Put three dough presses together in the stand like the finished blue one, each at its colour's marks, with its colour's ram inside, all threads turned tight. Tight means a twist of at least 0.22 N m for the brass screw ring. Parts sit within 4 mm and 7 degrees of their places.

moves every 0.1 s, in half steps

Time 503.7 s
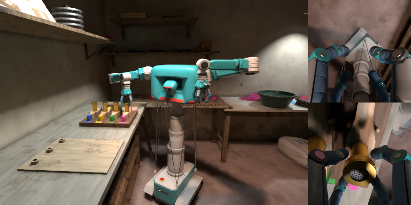C515 R444592591500600500574500433050t500468622i532500622m500532622r468500622e409546654 L571566511500600500441500419045t500529624i530500623m500471623r470500623e643516517

Ri504500501m500504501r496500501
R500498500500494500500
R500498500500474500500t500499500
R503498501500450500500m500501500r499500500
R501496502501424502500
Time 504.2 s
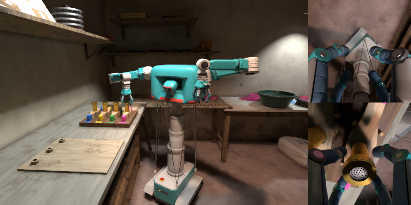C515 R444592591500600500590500456056t500465623i534500623m500535623r465500623e409546654 L571566511500600500441500419045t500529624i530500623m500471623r470500623e643516517

R501496502501404502500i501500500
R501496502501396502500
R501496502500394500500
R501496502500392500500
R500496500501394502500
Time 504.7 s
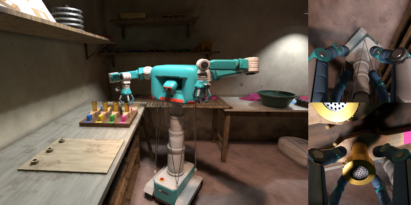C515 R444591591500600500586500551056t500465623i535500623m500535623r465500623e409545654 L571566511500600500441500419045t500529624i530500623m500471623r470500623e643516517

R502496499501394502500
R502496499501394502500
R501496502500394500500
R501496502500394500500
R501498502501394502500
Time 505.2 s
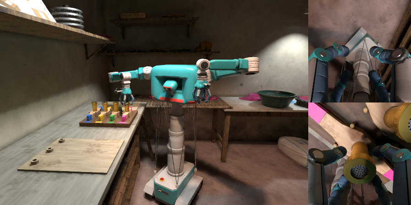C515 R444591591500600499503501600056t500465623i535500623m500535623r465500623e408544654 L571566511500600500441500419045t500529624i530500623m500471623r470500623e643516517

R501498502501394502500
R501496502500394500500
R501496502500394500500e500486500
R501496502501394502500
R500496500501394502500
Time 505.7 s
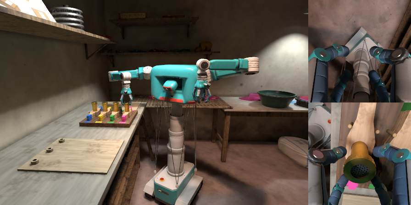C515 R444591591499600499417500556056t500465623i535500623m500535623r465500623e408541654 L571566511500600500441500419045t500529624i530500623m500471623r470500623e643516517

R500496500501394502500
R501496502500394500500
R501496502502394499500
R501496502501394502500
R502496499501394502500
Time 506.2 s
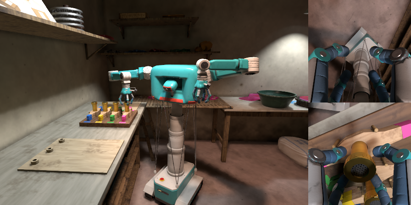C515 R444590591499600500409499460056t500465623i535500623m500535623r465500623e408541654 L571566511500600500441500419045t500529624i530500623m500471623r470500623e643516517

R500496500501394502500
R501496502500394500500
R501496502500394500500t500505500i496500500m500495500r505500500
R501496502501394502500i490500500m500490500r510500500
R501496502501394502500t500505500i494500500m500495500r505500500
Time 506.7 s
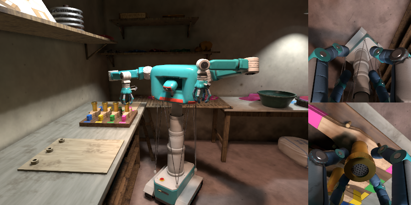C515 R444590591499600499485499401046t500469623i530500623m500529623r470500623e408540654 L571566511500600500441500419045t500529624i530500623m500471623r470500623e643516517

R500496500501394502500t500505500i496500500m500495500r505500500
R500496500501402502500t500501500m500499500r501500500
R503498501500442500500t500506498i489500497m500489497r511500497
R503500501500484500500t500514494i479500491m500478491r521500491
R501506502500514500500t500518492i474500487m500473487r527500487
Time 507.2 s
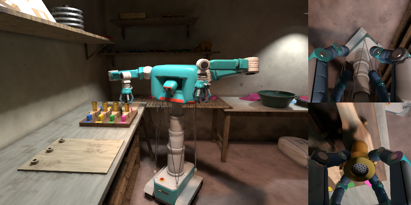C515 R444590591499600499538499407039t500473622i526500622m500526623r474500622e408540654 L571566511500600500441500419045t500529624i530500623m500471623r470500623e643516517

R501512502500538500500t500516493i476500489m500476488r524500488
R501512502500570500500t500515494i478500491m500478490r523500490
R501510502501594497500t500514494r522500490e500502500
R501510502501606497500
R501510502499610498500
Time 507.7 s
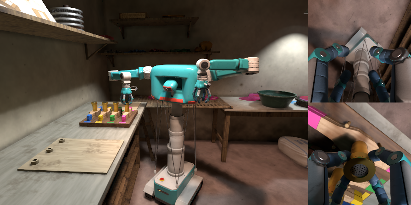C515 R444590591499600499464499407038t500473622i526500622m500525622r474500622e408540653 L571566511500600500441500419045t500529624i530500623m500471623r470500623e643516517

R501510502499608498500t500515494i478500490r523500490
R501510502499608498500
R501510502499610498500i477500489m500477489r524500489
R501510502499608498500
R501510502499608498500
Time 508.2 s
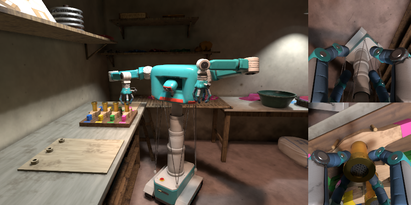C515 R444591591499600499402499481038t500474622i526500622m500525622r474500622e408541654 L571566511500600500441500419045t500529624i530500623m500471623r470500623e643516516

R503510501499608498500
R503510501499608498500
R501510502499608498500
R500510500499608498500
R500510500499610498500
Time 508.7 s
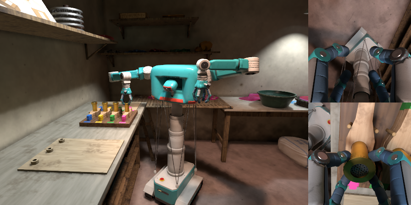C515 R444591591499600500432500573038t500474622i526500622m500525622r474500622e408543653 L571566511500600500441500419045t500529624i530500623m500471623r470500623e643516516

R500510500499608498500
R500510500499608498500
R500510500499608498500
R500510500499608498500
R500510500500608500500
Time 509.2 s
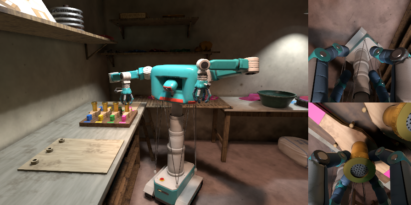C515 R444591591500600499525501597038t500474622i526500622m500525622r474500622e409545654 L571566511500600500441500419045t500529624i530500623m500471623r470500623e643516517

R500510500500610500500e500504500
R500510500499610498500
R500510500499608498500
R500510500500608500500
R500510500500608500500
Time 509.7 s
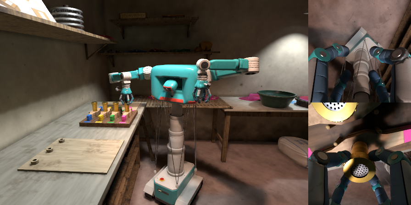C515 R444591591499600499595501530038t500474622i526500622m500525622r474500622e409545653 L571566511500600500441500419045t500529624i530500623m500471623r470500623e643516517

R500510500499608498500t500516493i476499489r524499489
R499510503499610498500i476499489r524499489
R499510503499610498500i476499489m499476489r524499489
R501510502501600497500t500511496i482499493m500483493r518499493
R501510502502568499500t500503499i495500499m500495499r506500499
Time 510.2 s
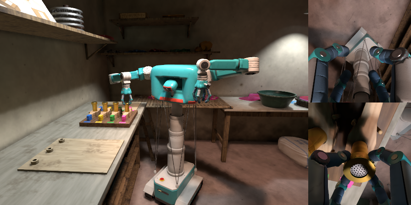C515 R444591591500600499580500440039t500473622i526500622m500526622r474500622e409547653 L571566511500600500441500419045t500529624i530500623m500471623r470500623e643516517

R501510502502534499500t500499500i501500500m500501500r499500500
R501510502500514500500t500498500i502500500m500502500r498500500
Rt500497500i503500500m500503500r497500500
Rt500496500i504500500m500505500r496500500
Rt500495501i505500501m500506501r494500501
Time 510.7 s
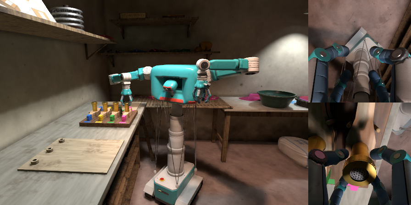C515 R444592591499600500574500433048t500469622i531500622m500530622r470500622e409548653 L571566511500600500441500419045t500529624i530500623m500471623r470500623e643516517

Ri505500501
Rt500497501
R500498500500484500500m500502500r498500500
R501496502500460500500
R501496502500434500500i501500500
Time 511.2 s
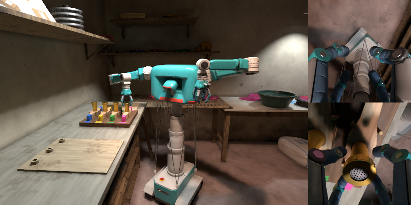C515 R444592591500600499586500450056t500465623i534500623m500535623r465500623e409548653 L571566511500600500441500419045t500529624i530500623m500471623r470500623e643516517

R501496502501412502500
R500496500501402502500
R501496502500400500500
R501496502502400499500
R501496502501398502500
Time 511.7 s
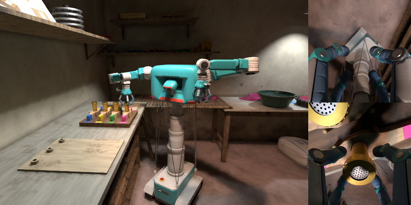C515 R444592591500600500592500539056t500465623i535500623m500535623r465500623e409547654 L571566511500600500441500419045t500529624i530500623m500471623r470500623e643516517

R502496499501398502500
R502496499501398502500
R501496502500398500500
R501496502500398500500
R501496502501398502500
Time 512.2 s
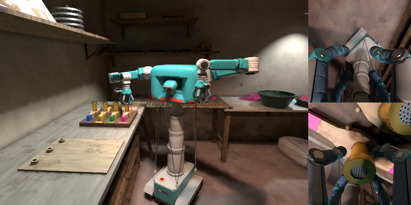C515 R444591591500600500520500598056t500465623i535500623m500535623r465500623e409545653 L571566511500600500441500419045t500529624i530500623m500471623r470500623e643516517

R501496502501398502500
R501496502500400500500
R501496502500398500500
R500496500501398502500e498488501
R500496500501400502500
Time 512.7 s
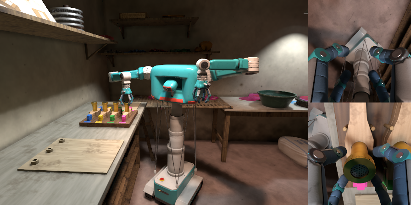C515 R444591591499600500431500572056t500465623i535500623m500535623r465500623e408543653 L571565511500600500441500419045t500529624i530500623m500471623r470500623e643515517

R501496502500400500500
R501496502502398499500t500502500i499500500m500499500r502500500
R501494502501398502500t500505500i490500500m500490500r505500500
R503494501501398502500t500505500
R503496501500398500500t500505500i495500500m500495500r505500500
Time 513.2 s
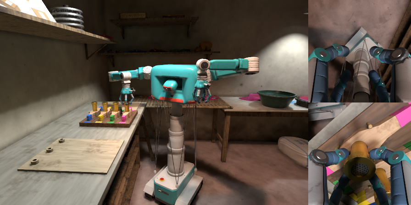C515 R444590591499600500401499485044t500470623i528500623m500528623r469500623e408542654 L571566511500600500441500419045t500529624i530500623m500471623r470500623e643515516

R500496500500400500500t500505500i499500500m500501500r505500500
R501496502500430500500t500504500i501500500m500501500r505500500
R501498502500470500500t500504498i492500498m500492498r506500498
R500504500500504500500t500510496i483500494m500482494r515500494
R500512500500528500500t500514494i477500490m500476490r521500491
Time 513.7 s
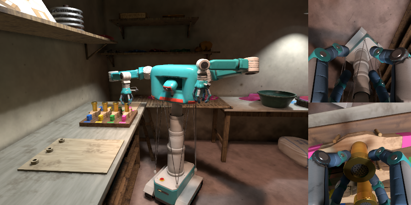C515 R444591591500600499413499451040t500474623i526500623m500527623r473500622e408542654 L571566511500600500441500419045t500529624i530500623m500471623r470500623e643515516

R501512502500556500500i479500491m500479491r519500492
R501510502500584500500
R501510502501598497500m500479491r519500492
R501510502501602497500i479500491m500478491r520500492
R501510502499604498500
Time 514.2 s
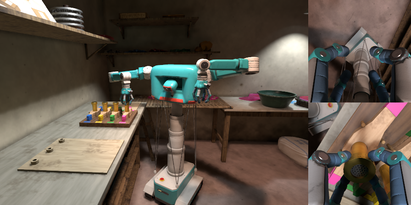C515 R444591591499600499404500529039t500474622i526500622m500527622r473500622e408543654 L571566511500600500441500419045t500529624i530500623m500471623r470500623e643515516

R501510502499604498500
R501510502499604498500
R501510502501604497500
R501510502501604497500
R503510501500604500500
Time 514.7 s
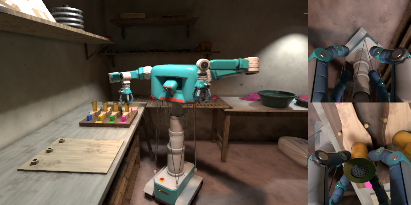C515 R444591591499600499470500595039t500474622i526500622m500527622r473500622e409545654 L571566511500600500441500419045t500529624i530500623m500471623r470500623e643515516

R503510501500604500500
R501510502499604498500e501504502
R501510502499604498500
R503510501499604498500
R503510501499604498500
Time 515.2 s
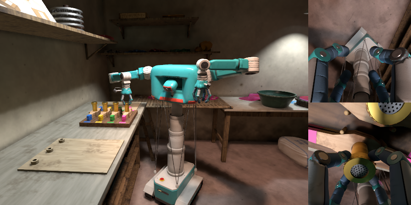C515 R444591591499600499561501579039t500474622i526500622m500526622r474500622e409545653 L571566511500600500441500419045t500529624i530500623m500471623r470500623e643515516

R503510501499604498500
R503510501499604498500
R502510499499604498500
R502510499499604498500
R500510500499602498500
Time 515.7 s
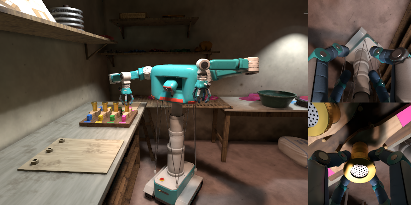C515 R444591591499600499600501494039t500474622i526500622m500526622r474500622e409547653 L571565511500600500441500419045t500529624i530500623m500471623r470500623e643515516

R500510500499604498500
R502510499499602498500i481500492m500480492r518500493
R502510499499578498500t500506498i491500497m500491497r508500497
R500510500500546500500t500499500i500500501m500500501r500500501
R500508500500520500500t500498500i501500500m500502500r499500500
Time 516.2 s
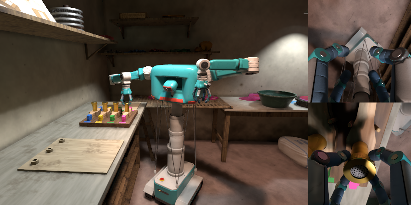C515 R444592591499600499575500434041t500472623i528500623m500528623r472500623e409549653 L571566511500600500441500419045t500529624i530500623m500471623r470500623e643515516

Rt500497500i502500500m500503500r497500500
R501502502t500497500i503500500m500504500r496500500
R501500502500502500500t500495500i506500500m500506500r494500500
Rt500495500i506500500
hold
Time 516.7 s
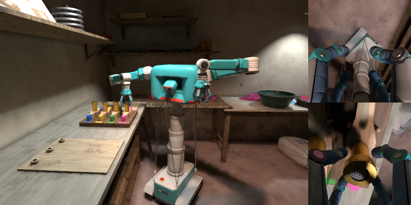C515 R444593591500600500573500432054t500466623i534500623m500534623r467500623e409550653 L571566511500600500441500419045t500529624i530500623m500471623r470500623e643515516

R503498501500492500500
R503498501500472500500
R501496502500458500500r499500500
R501496502500460500500
R500496500501466502500t500500501r499500501
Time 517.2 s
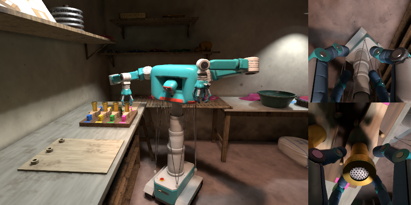C515 R444592591500600500590500456056t500465623i535500623m500535623r465500623e409549654 L571566511500600500441500419045t500529624i530500623m500471623r470500623e643515517

R500496500501470502500
R501496502500472500500m500501500
R501494502500472500500
R501494502500472500500
R501496502500472500500
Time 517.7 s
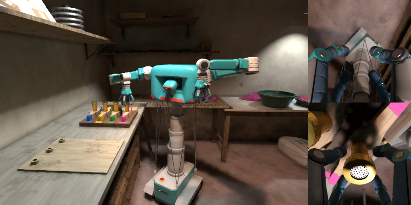C515 R444592591500600500598500482056t500465623i535500623m500535623r464500623e409548653 L571566511500600500441500419045t500529624i530500623m500471623r470500623e643515516

R500496500500472500500
R500496500500472500500
R503496501500472500500
R503496501500472500500
R501494502500472500500
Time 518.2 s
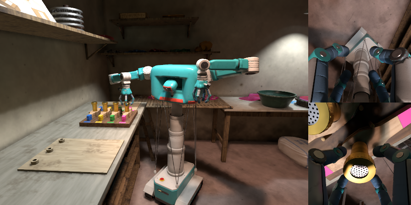C515 R444591591500600500600500509056t500465623i535500623m500535623r465500623e409548653 L571566511500600500441500419045t500529624i530500623m500471623r470500623e643515516

R501494502500472500500
R501496502501472502500
R501496502501472502500
R500496500500472500500
R500496500500472500500
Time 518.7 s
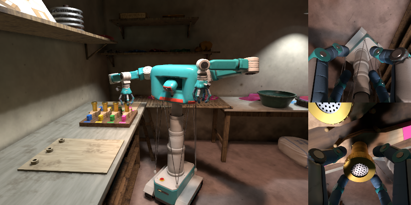C515 R444591591500600500593500536056t500465623i535500623m500535623r465500623e409547653 L571566511500600500441500419045t500529624i530500623m500471623r470500623e643515516

R501496502500472500500
R501494502500472500500
R501494502500472500500
R500496500500472500500
R500496500500472500500t500506500i495500501m500495501r506500500
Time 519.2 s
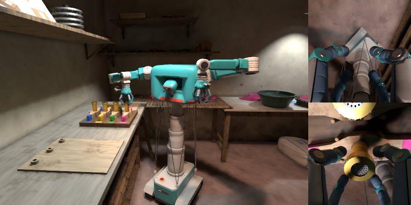C515 R444590591500600500580500560056t500465624i535500623m500535623r465500623e409546653 L571566511500600500441500419045t500529624i530500623m500471623r470500623e643515516

R501496502500472500500i490500501m500490501
R501494502500472500500t500506500i495500500m500495500r506500500
R503494501500472500500t500505500i494500500m500494500r506500500
R503496501498476501500t500504498i494500498m500495498r505500498
R501498502500486500500t500509497i487500496m500487496r512500496
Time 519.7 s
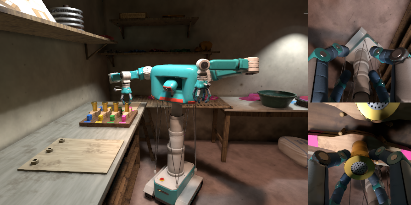C515 R444590591500600499563501577041t500473623i527500623m500527623r472500623e409546653 L571566511500600500441500419045t500529624i530500623m500471623r470500623e643515516

Rt500512495i483500493m500483493r516500493
Rr516500494
Rm500483494
Rt500517493i476500489m500476489r524500490
Rt500519491i473500486m500473486r526500487
R502502499498512501500m500473487
R500512500498526501500t500518492i474500487m500474487r525500488
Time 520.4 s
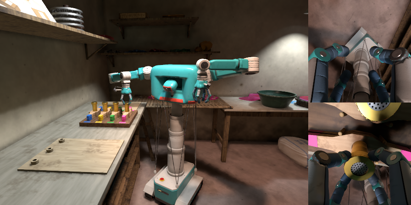C515 R444590591500600500566501575038t500474622i526500622m500526622r474500622e409546653 L571566511500600500441500419045t500529624i530500623m500471623r470500623e643515516

R501514502500540500500
R501512502502550499500
R500512500501554497500t500519492i473500487m500473487r526500488
R500512500499556498500
R501512502500540500500
